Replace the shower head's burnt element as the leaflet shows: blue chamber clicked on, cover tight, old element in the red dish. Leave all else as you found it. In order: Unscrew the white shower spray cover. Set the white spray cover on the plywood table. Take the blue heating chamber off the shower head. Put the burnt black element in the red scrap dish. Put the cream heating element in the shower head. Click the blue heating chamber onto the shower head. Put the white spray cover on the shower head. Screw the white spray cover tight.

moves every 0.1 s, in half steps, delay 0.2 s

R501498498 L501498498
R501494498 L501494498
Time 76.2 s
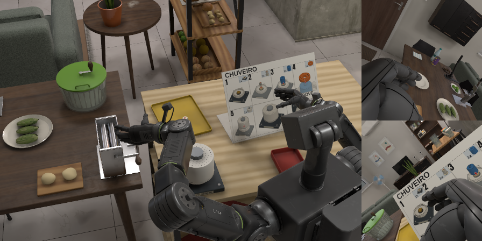C541 R584782599402515508509505600081t513490603i518589604m503590605r489590602l476588586e669832549 L457745527459530586589491545081t513510603i518411604m503411605r489410602l476412586e494724427

R501482498e500482500 L501480498e500482500
R501464498e500464500 L501462498e500464500
R501444498e500448504 L502444497e500448500
R502434497e499440509 L502436497e503444499
R501436498e499442509 L502438497e503444499
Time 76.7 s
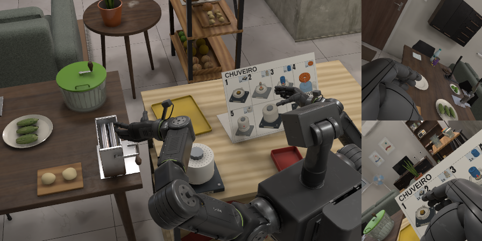C541 R584777599402515508509505600081t513490603i518589604m503590605r489590602l476588586e669827549 L457740527459530586589491545081t513510603i518411604m503411605r489410602l476412586e494719427

R501442498e500446504 L501444498e502446501
R501448498e500448500 L501448498e499448502
R501452498e500450496 L501450498e497450501
R501460498e500456488 L501458498e494450501
Re500472488 Le496466502
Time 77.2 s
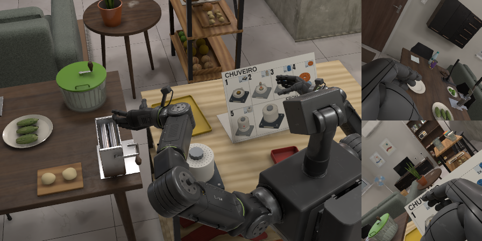C541 R584765599402515508509505600081t513490603i518589604m503590605r489590602l476588586e669815550 L457728527459530586589491545081t513510603i518411604m503411605r489410602l476412586e494708427

R499488497
hold
hold
hold
R502498497
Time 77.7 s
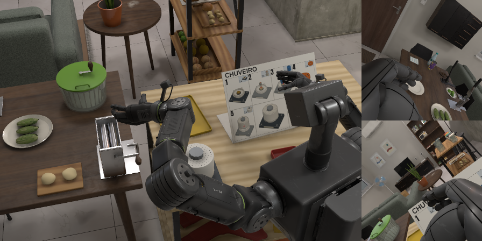C541 R584762599402515508509505600081t513490603i518589604m503590605r489590602l476588586e669811549 L457725528459530586589491545081t513510603i518411604m503411605r489410602l476412586e494704427

hold
B500504503
B502514512
B503528525
B504542538
L484504488 B504552547
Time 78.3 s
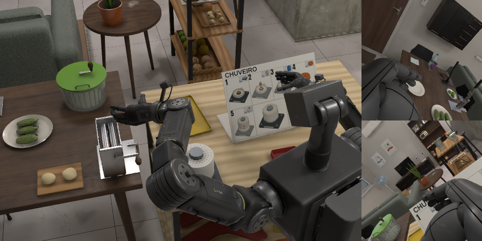C541 R579762598401515506506505600081t513490603i518589604m503590605r489590602l476588586e661811549 L454724524457530585588492547081t513510603i518411604m503411605r489410602l476412586e490704421

B505558552
B505559552
B505555548
B504546541
B503534531
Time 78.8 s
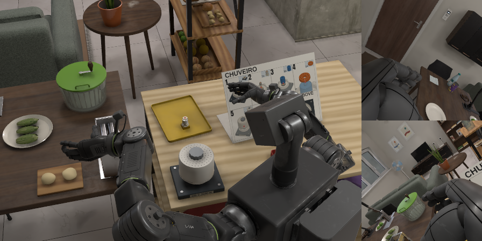C541 R531762577402516488489505599081t513490603i518589604m503590605r489590602l476588586e621811544 L420725482443530577578491562081t513510603i518411604m503411605r489410602l476412586e475704388

B501519517
hold
hold
hold
hold
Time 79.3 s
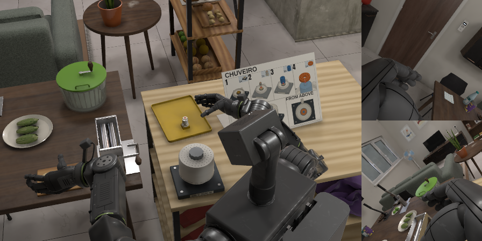C541 R512762566403516481482505598081t513490603i518589604m503590605r489590602l476588586e609811540 L409725463437530572573491567081t513510603i518411604m503411605r489410602l476412586e472703376

hold
hold
hold
hold
hold
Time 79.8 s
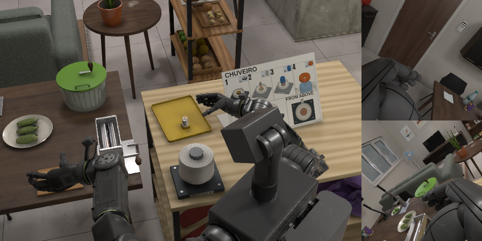C541 R513762566403516481482505598081t513490603i518589604m503590605r489590602l476588586e609811541 L409725463437530572573491567081t513510603i518411604m503411605r489410602l476412586e472704376

hold
hold
hold
Lr500501500
Li501500500m501500500r500517501l501507503
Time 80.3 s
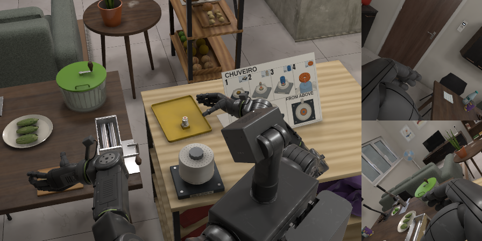C541 R513762566403515481482505598081t513490603i518589604m503590605r489590602l476588586e609811541 L410725463437530572573491567081t513510603i518411604m503411605r489410602l476412586e472704376

Li502500500r501544490l503531505
Lm502500500r502553464l506551488
Lr502537457l505546464
Ll505522461
Ll501503477
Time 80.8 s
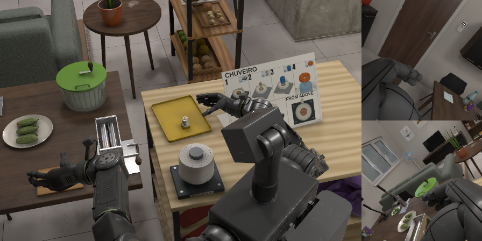C541 R513762566403515481482505598081t513490603i518589604m503590605r489590602l476588586e609811541 L410725463437530572573491567081t513510603i520411604m505411605r491466571l482464575e472704376

Lr500500497l499498493
Lr500499496l500500497
Rr500499500
Ri501500500m501500500r500483501l501493503
Ri502500500r501456489l503469505 Lr500500499
Rm502500500r502447464l506449488
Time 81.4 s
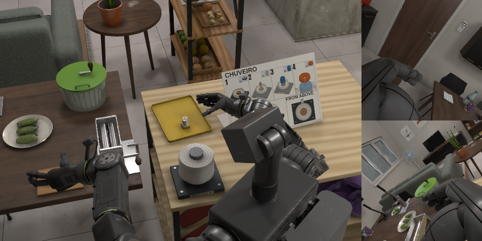C541 R513762566403515481482505598081t513490603i518589604m504590605r489586603l477586587e609811541 L410725463437530572573491567081t513511603i520411604m505411605r492466556l482467550e472704376

Rr502464455l505454464
Rr501488466l505478461
Rl501497476
Rr500500496l500500494
R501498498501500498500t500502501i500495501m500497500l500500497
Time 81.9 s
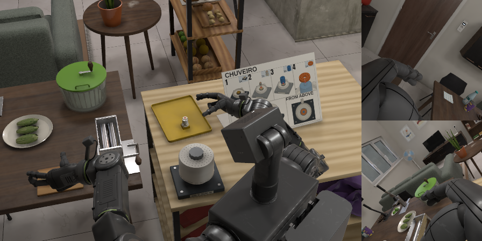C541 R513762566403515481482505598081t513489603i520589604m505590605r491534557l482533553e609811541 L410725463437530572573491567081t513511603i520411604m505411605r492466556l482467550e472704376

R499490494501500491500t500505501i500494501m500495500r500500499l500500498
R495486490502500482500m500495500
R493502486504502472500t500503501i500499500m500499500e515436550
R491526485507502464500t500507501i500497500m500498500r500500499e534418550
R494538484508502458500t500501500i501500500r501500500e548390552
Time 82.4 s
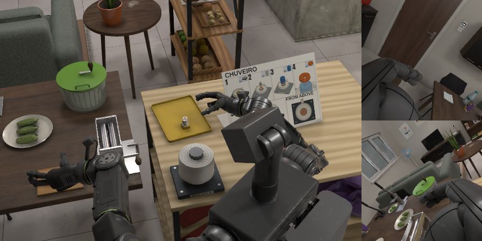C541 R512761565405524482482505598077t513494604i520583605m505585605r491534556l482533550e609806546 L410725463437530572573491567081t513511603i520411604m505411605r492466556l482467550e472704376

R495536485509502453500i500501500r500500501e547364556
R494532487507502452500r500500501e533348557
R495532492507502452500e508368548
R496536495507504452500e477412540
R495538492507502452500e463432536
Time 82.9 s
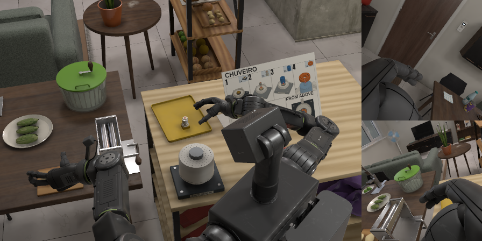C541 R510770562417554485486505599075t513495604i520583605m505583605r492534556l482533550e616780557 L410725463437530572573491567081t513511603i520411604m505411605r492466556l482467550e472704376

R495536490506502457500e465430532
R495532490505500463500e472412525
R497528493504500467500e478412519
R497530493505502470500e477408514 Le497496501
R497532493505502470500e469408511 Le497500501
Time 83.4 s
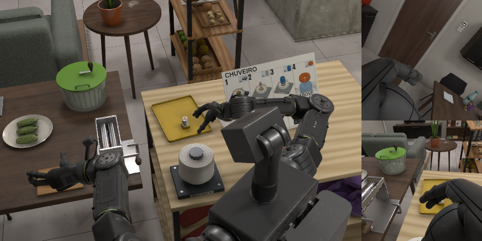C541 R509778561437577489489505599076t513495604i520583605m505583605r492534556l482533550e610764564 L410725463437530572573491567081t513511603i520411604m505411605r492466556l482467550e472703376

R497534493505502470500e464408508
R497536493504502464500e454404506
R495542492505502458500e432396502
R494548491507502455500e412392496
R493552493510504452500e398396492
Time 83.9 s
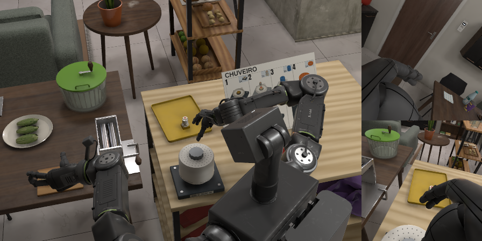C541 R509787560456589492491504599076t513495604i520583605m505583605r492534556l482533550e601744565 L410725463437530572573491567081t513511603i520411604m505411605r492466556l482467550e472704376

R493554493508504450500e388408485
R492552490508504450500e381422478
R492548490507502455500e387440476
R494538491507502464500e406458476
R497526493503502476500e435476482
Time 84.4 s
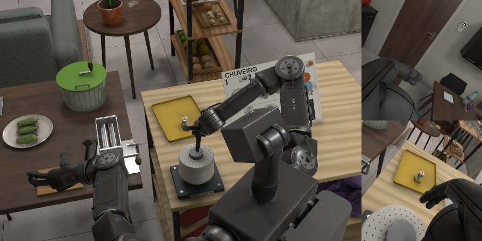C541 R508798558489599498494501600076t513495604i520583605m505583605r492534556l482533550e579726562 L410725463437530572573491568081t513511603i520411604m505411605r492466556l482467550e472704376

hold
R501504498500500496500
hold
hold
hold
